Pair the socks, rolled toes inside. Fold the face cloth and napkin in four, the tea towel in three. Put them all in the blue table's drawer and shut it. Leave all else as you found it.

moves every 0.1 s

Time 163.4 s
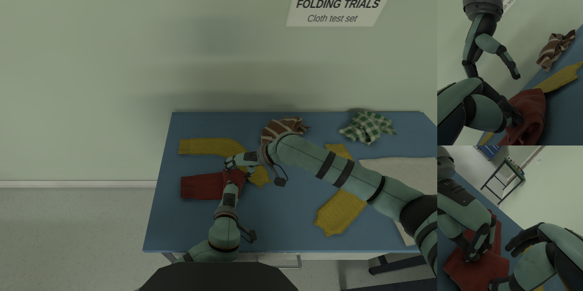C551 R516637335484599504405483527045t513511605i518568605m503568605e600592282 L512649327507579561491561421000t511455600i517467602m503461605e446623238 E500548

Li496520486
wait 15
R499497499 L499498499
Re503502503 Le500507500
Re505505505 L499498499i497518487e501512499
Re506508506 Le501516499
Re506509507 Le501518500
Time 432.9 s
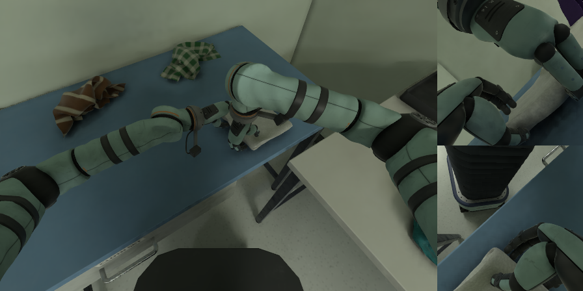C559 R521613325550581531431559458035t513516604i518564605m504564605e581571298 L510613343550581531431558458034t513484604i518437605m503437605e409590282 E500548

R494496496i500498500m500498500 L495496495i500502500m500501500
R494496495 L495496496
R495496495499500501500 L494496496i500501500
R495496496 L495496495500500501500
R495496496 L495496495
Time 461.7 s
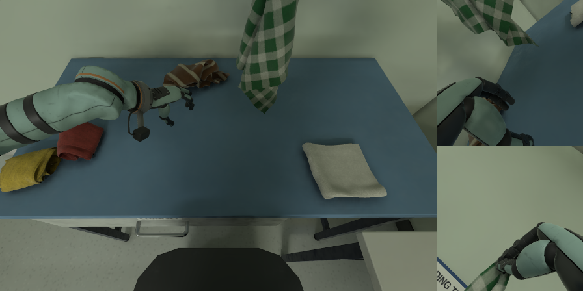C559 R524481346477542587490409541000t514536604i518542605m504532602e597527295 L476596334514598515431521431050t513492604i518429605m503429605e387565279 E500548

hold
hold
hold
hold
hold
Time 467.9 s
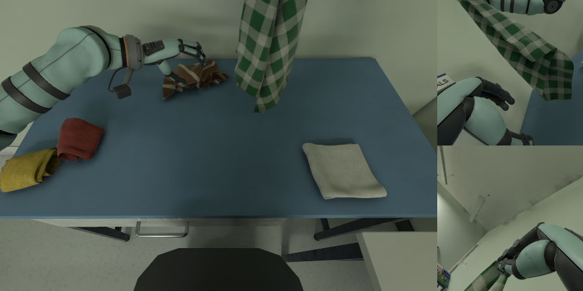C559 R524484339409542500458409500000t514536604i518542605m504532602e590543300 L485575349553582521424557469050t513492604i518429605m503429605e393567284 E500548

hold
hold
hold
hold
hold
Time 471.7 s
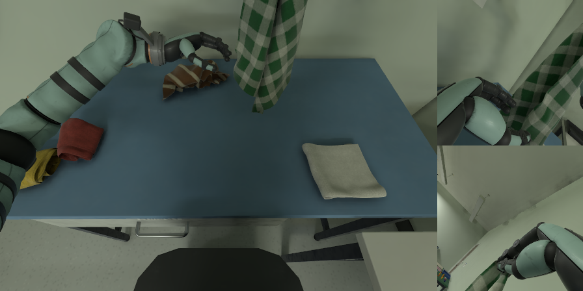C559 R524484339409542500458409501000t514536604i518542605m504532602e590543300 L501563342581518444443499418037t512486605i518436605m504436605e406572292 E500548

L505500496
L508500494
L510501492
L512501492
L513502492
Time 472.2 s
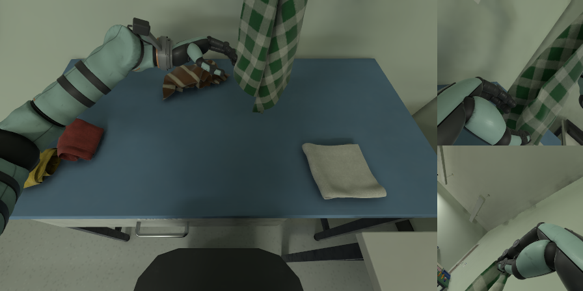C559 R524484339409542500458409501000t514536604i518542605m504532602e590543300 L505564340581518444443499418037t512486605i518436605m504436605e408573292 E500548

L513501491
L511501492
L509500494
L506500495
hold
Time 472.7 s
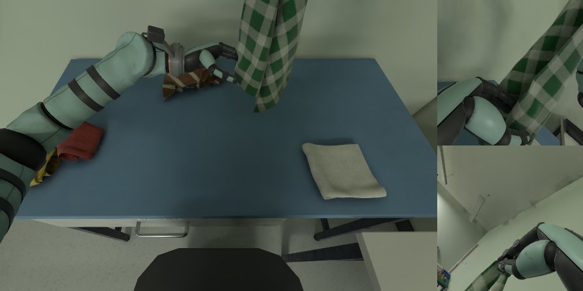C559 R524484339409542500458409501000t514536604i518542605m504532602e590543300 L511565336581518444443499418037t512486605i518436605m504436605e409574293 E500548

hold
hold
hold
hold
hold
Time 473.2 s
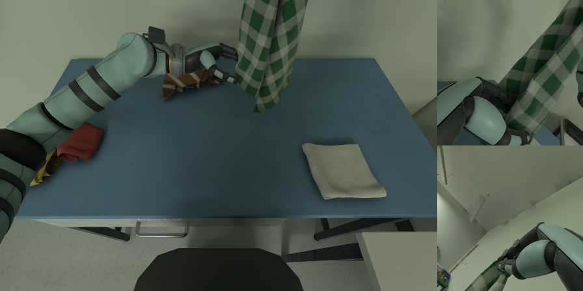C559 R524484339409542500458409501000t514536604i518542605m504532602e590543300 L511565336581518444443499418037t512486605i518436605m504436605e409574293 E500548

hold
hold
hold
hold
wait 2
Lt500495500i500504500m500504500
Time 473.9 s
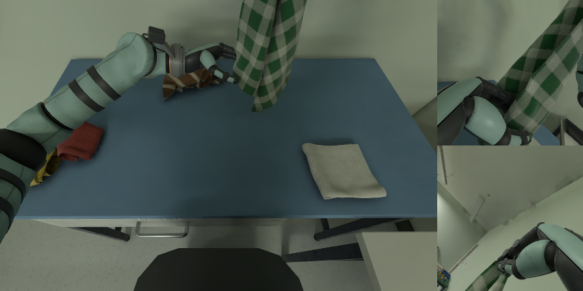C559 R524484339409542500458409501000t514536604i518542605m504532602e590543300 L511565336581518444443499418037t512486605i518436605m504436605e409574293 E500548

Lt500494500i500505500m500505500
Lt500494500
Lt500495500i500505500m500505500
Lt500495500i500504500m500505500
Lt500495500i500504500m500505500
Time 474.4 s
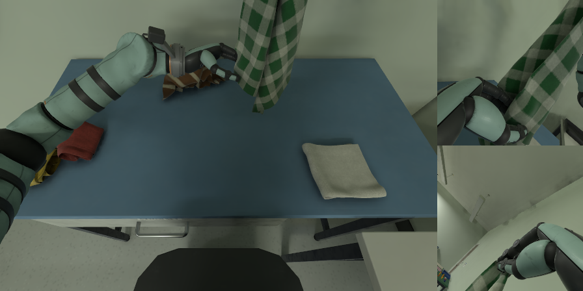C559 R524484339409542500458409501000t514536604i518542605m504532602e590543300 L511565336581518444443499418021t513477605i518443605m504444605e409574293 E500548

Lt500495500i500505500m500505500
Lt500495500m500505500
Lt500495500i500505500m500505500
Lt500495500i500505500m500505500
Lt500495500i500505500m500505500
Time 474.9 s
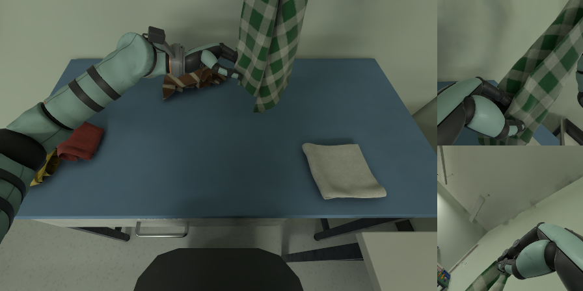C559 R524484339409542500458409501000t514536604i518542605m504532602e590543300 L511565336581518444443499418007t513470605i518450605m504451605e409574293 E500548

Lt500495500i500505500m500505500
Lt500495500i500505500m500505500
Lt500494500i500505500m500505500
Lt500494500i500506500m500505500
Lt500493499i500506499m500505500
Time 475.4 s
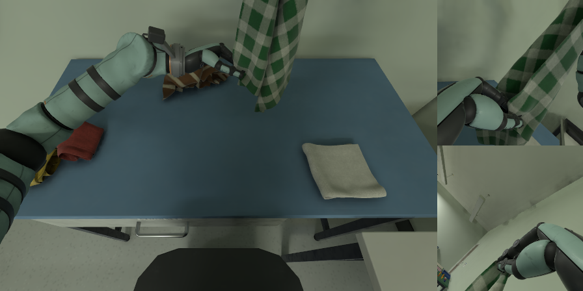C559 R524484339409542500458409501000t514536604i518542605m504532602e590543300 L511565336581518444443499418000t513466606i518455606m504457606e409574293 E500548

Li500506498
Lt501480493i498513495m500508496
Lt503468486i497520491m501511494
Lt505462480i496524487m502514492
Li497524487
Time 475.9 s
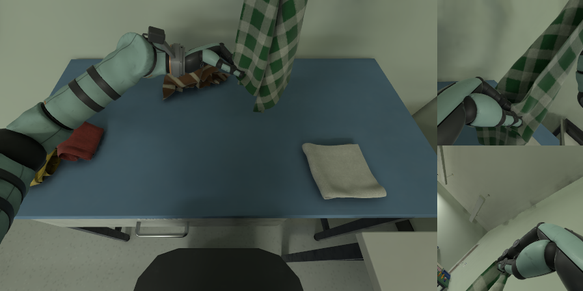C559 R524484339409542500458409501000t514536604i518542605m504532602e590543300 L511565336581518444443499418000t512464606i518457606m502460606e409574293 E500548

hold
Lm502511493
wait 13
L497497499501501500500
L494495499503502500500
L490493499505503501500
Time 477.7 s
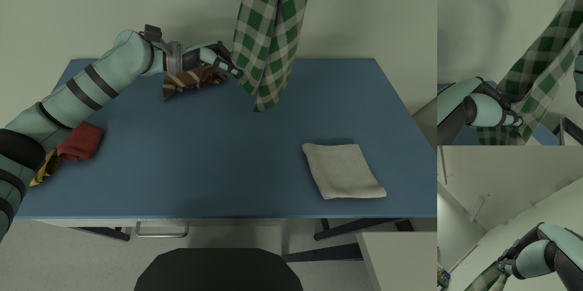C559 R524484339409542500458409501000t514536604i518542605m504532602e590543300 L509564336579520443441502419000t513464605i519457606m503460606e409574293 E500548

L486492499506504501500
L483490500506504501500
L483489499506505501500
L483489499507505500500
L483490499507505500500
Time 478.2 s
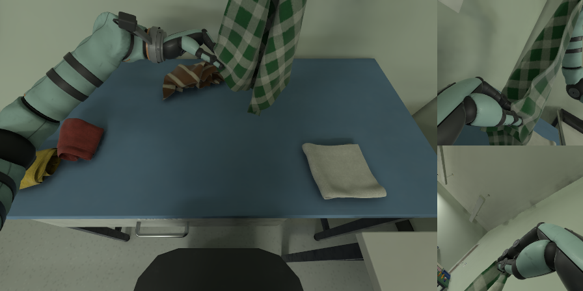C559 R524484339409542500458409501000t514536604i518542605m504532602e590543300 L500560337574528439435511425000t513463605i519457606m503461605e406571292 E500548

L484490499507504500500
L486490499506504500500
L489492499505503500500e503501501
L492494499503502500500e504504501
Le504502502
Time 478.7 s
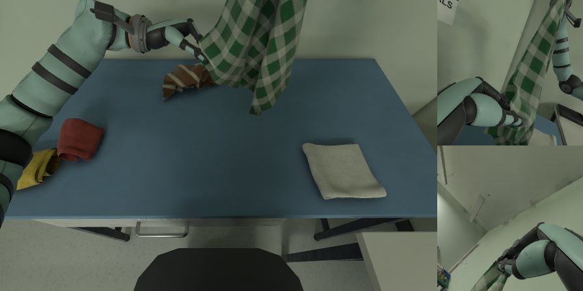C559 R524484339409542500458409501000t514536604i518542605m504532602e590544300 L494557337571533438431517430000t513463605i519457606m503461605e405571292 E500548

L499498499
hold
hold
hold
hold
hold
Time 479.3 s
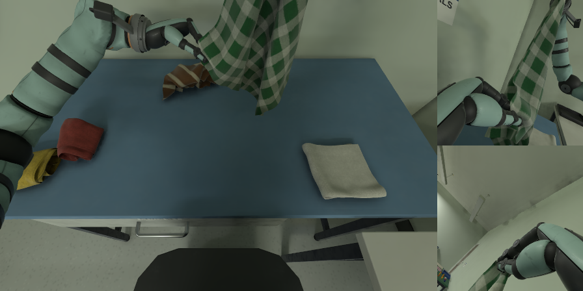C559 R524484339409542500458409501000t514536604i518542605m504532602e590543300 L493556337571533438431517430000t513463605i519457606m503461605e405571292 E500548

hold
hold
hold
hold
hold
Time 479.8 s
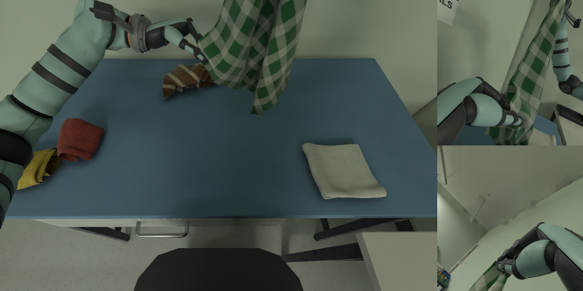C559 R524484339409542500458409501000t514536604i518542605m504532602e590543300 L494556337571533438431517430000t513463605i519457606m503461605e405571292 E500548

hold
hold
hold
hold
hold
hold
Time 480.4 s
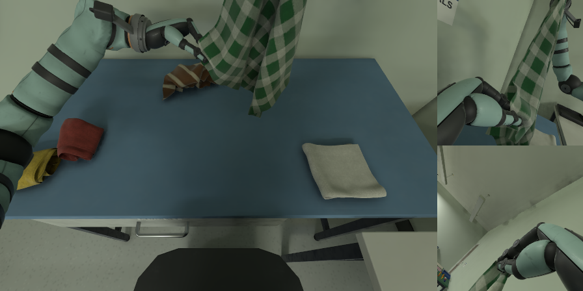C559 R524484339409542500458409501000t514536604i518542605m504532602e590543300 L494556337571533438431517430000t513463605i519457606m503461605e405571292 E500548

hold
hold
hold
hold
hold
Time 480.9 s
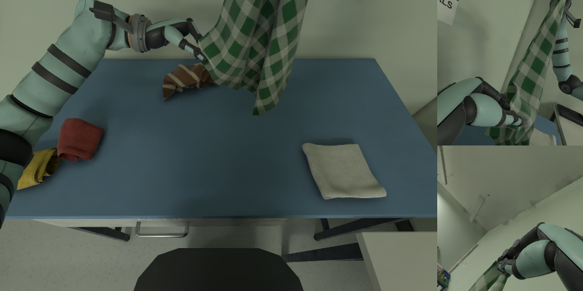C559 R524484339409542500458409501000t514536604i518542605m504532602e590543300 L494556337571533438431517430000t513463605i519457606m503461605e405571292 E500548

hold
hold
hold
hold
R502500498e496503502 L498496498503501501500
R504501497500501499500e497505501 L495493496506501502500
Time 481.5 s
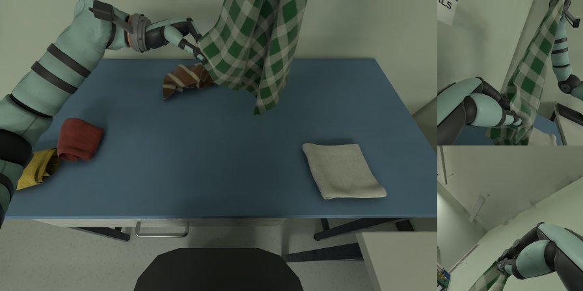C559 R525484339409542500458409500000t514536604i518542605m504532602e590544300 L493556337570535438430517431000t513463605i519457606m503461605e405570292 E500548

R505503496500503498500e501506499 L492489495508500502500
R507504494500504498500e505507498 L489485494511500503500
R508506493500504497500e508507496 L488483493513501503500
R509507493500505497500 L487483493513500503500
R509507493500505497500 L487483493513500503500
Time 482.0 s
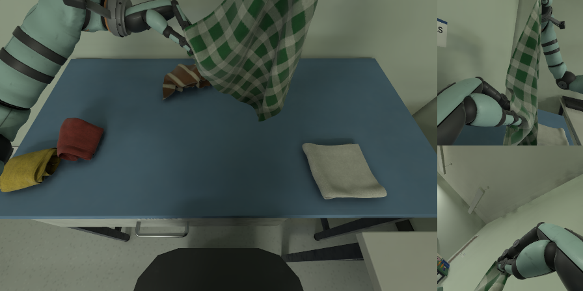C559 R529487337412546507454411504000t514536604i518542605m504532602e594548298 L487549334568551447429528435000t513463605i519457606m503461605e400565290 E500548

R509509493500505496500 L488483492513500503500
R508509493500505496500 L488483492513499503500
R508509492500505496500 L488484492513498503500
R508510492500505496500 L488484492513498503500
R508510492499505496500 L488484491513498502500
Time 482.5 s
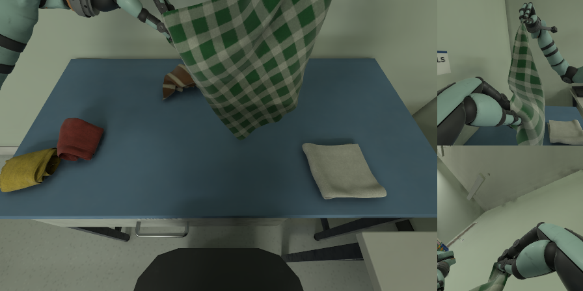C559 R533493334416552515449414509000t514536604i518542605m504532602e603551292 L481542331566565462429538441000t513463605i519457606m503461605e393560287 E500548

R508511492499505495500 L488484491513497502500
R508512492499506495500 L489484492513497502500
R508512491499506495500 L489484491513496502500
R507513491499506495500 L490485491512496502500
R507514491499506495500 L490485491512496501500
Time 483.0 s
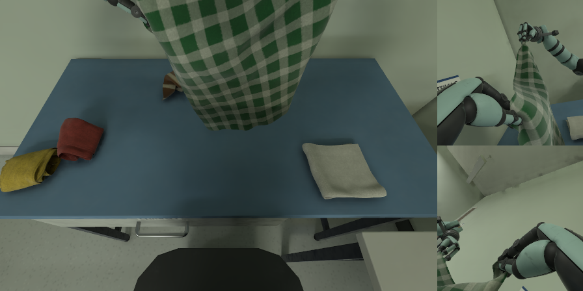C559 R538501330423559523443419517000t514538604i518543606m504533602e611553285 L475535328565574484431549447000t514463605i519457606m503461605e387556282 E500548

R507515491498506495500 L490485491513495501500
R507516490498507495500 L490486491513495502500
R507516489498507495500 L490486490512495502500
R507517489498507495500 L491486490511494501500
R506518490497507494500 L491486490511494501500
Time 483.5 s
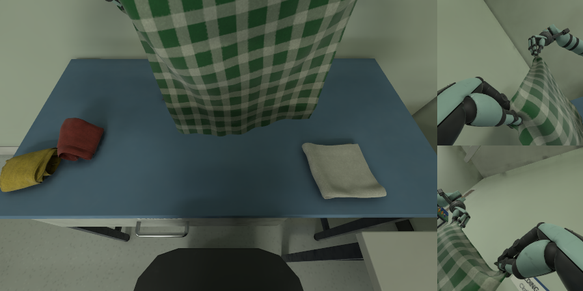C559 R542510326432566531439425527000t514538604i518543606m504532602e620555274 L469527324563577509434559454000t513463605i519457606m503461605e380553275 E500548

R506519490497507494500 L491487491511494501500
R505518490497507495500 L493488492510494501500
R504513492498505496500 L495491493508495500500
R503508494499503497500t503528483 L496493495505496500500
R502504497499502498500 L497496497503498500500
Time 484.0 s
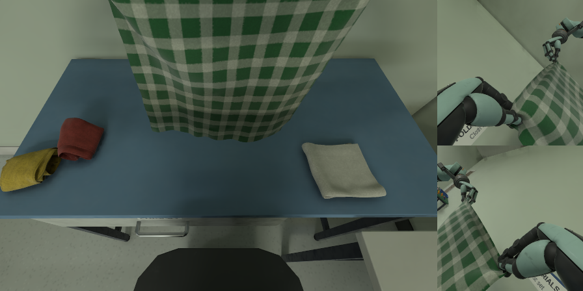C559 R545520322442573536437432538000t514538604i518543606m504533603e626555265 L465522321560574529438566458000t514462605i519457606m503462605e376551270 E500548

R501500499 L499498499501500500500
hold
L499498499
hold
hold
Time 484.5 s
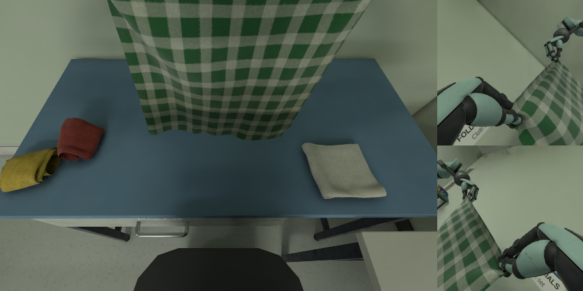C559 R545521321443574536437433539000t514539604i518544606m504533603e626554264 L465521321559574531439567458000t514462605i519456606m503462605e376551270 E500548

hold
hold
hold
hold
hold
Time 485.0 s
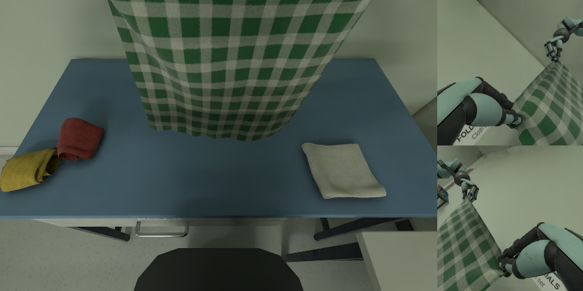C559 R545521321443574535437433539000t514539604i518544606m504533603e626554264 L465521321559574531439567458000t514462605i519456606m503462605e376551270 E500548

hold
hold
hold
hold
hold
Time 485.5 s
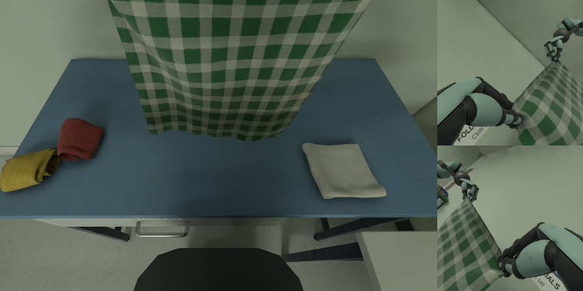C559 R545521321443574535437433539000t514539604i518544606m504533603e626554264 L465521321559574531439567458000t514462605i519456606m503462605e376551270 E500548

hold
hold
hold
hold
hold
